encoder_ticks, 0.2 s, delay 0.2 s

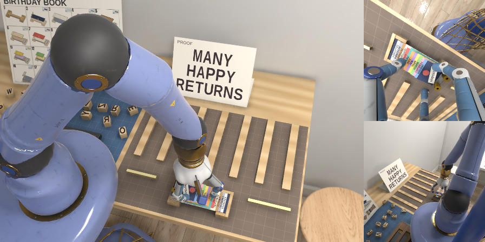R joints 69 34 27 134 -43 21 -115, 289 -228 56, 0 1 -100, -34 94 1, 73, tips 0 -51 146, 24 13 147, -48 28 147. Torso joints 579. Base. Camera -47 -514 896, 46 42 -78, 60 -80 -7
2834,2432,2351,3572,1554,2285,743,73,0,-51,146,24,13,147,-48,28,147,579,0,0,2048

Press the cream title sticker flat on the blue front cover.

2847,2431,2351,3574,1554,2284,732,73,0,-51,146,24,14,147,-48,28,147,579,0,0,2048
